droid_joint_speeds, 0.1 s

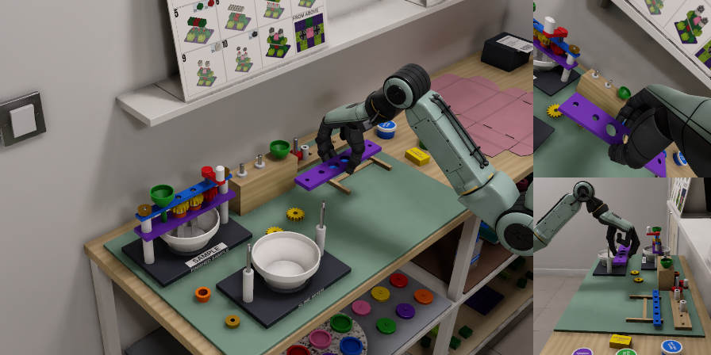R joints 6 8 123 -8 -94 9, 585 -59 164, 3 -2 -100, 95 -30 3, 39, tips 19 26 149, 30 84 150, 8 84 150, -14 52 68. Torso joints 724. Base. Camera 115 1134 1000, 39 -72 -57, -87 -49 3

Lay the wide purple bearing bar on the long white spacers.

[-0.56, 0.10, 0.12, -0.35, -0.29, 0.35, 0.79, 0.000, 0.000, 0.000, 0.000, 0.000, 0.000, 0.000, 0.000, 0.000, 0.000, 0.000, 0.000, 0.000, 0.000, 0.000, 0.00]
